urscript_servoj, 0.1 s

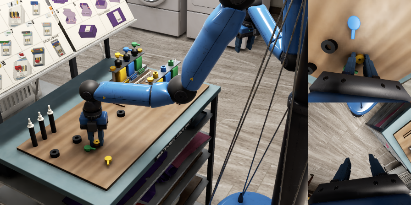R joints 28 -18 139 0 -112 0, 300 -337 165, 14 -8 -99, 48 88 -1, 53. L joints 29 19 73 0 -92 97, 492 442 27, 0 0 -100, -81 -58 0, 25. Torso joints 804. Base. Camera -419 1220 941, 53 -66 -54, -79 -61 -3
servoj([0.4973, -0.3062, 2.4290, -0.0063, -1.9634, 0.0019]) # right
rq_move(111) # right
servoj([0.5026, 0.3260, 1.2802, 0.0023, -1.6042, 1.6884]) # left
rq_move(187) # left
set_torso([0.804])
set_base([0.000, 0.000, 0.0000])

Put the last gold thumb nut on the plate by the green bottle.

servoj([0.4999, -0.3065, 2.4287, -0.0054, -1.9627, -0.0002]) # right
servoj([0.4884, 0.3120, 1.3537, 0.0021, -1.6632, 1.7028]) # left
rq_move(210) # left
set_base([0.000, 0.000, -0.0001])
